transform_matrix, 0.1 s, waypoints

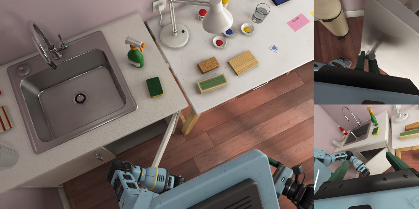R 347 -53 1173, 25 87 -41, 86 -40 -32, 110. L 167 264 632, -21 53 -82, 93 36 0, 12. Camera 176 248 2115, 29 10 -95, 33 -94 0
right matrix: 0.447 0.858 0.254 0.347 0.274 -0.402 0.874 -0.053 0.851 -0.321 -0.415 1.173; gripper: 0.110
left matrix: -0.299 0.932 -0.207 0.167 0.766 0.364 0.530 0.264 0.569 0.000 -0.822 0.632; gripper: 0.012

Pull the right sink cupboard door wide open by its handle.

right matrix: 0.435 0.862 0.260 0.347 0.274 -0.402 0.874 -0.053 0.858 -0.309 -0.411 1.172
left matrix: -0.338 0.911 -0.239 0.168 0.756 0.413 0.507 0.233 0.561 -0.009 -0.828 0.635; gripper: 0.000
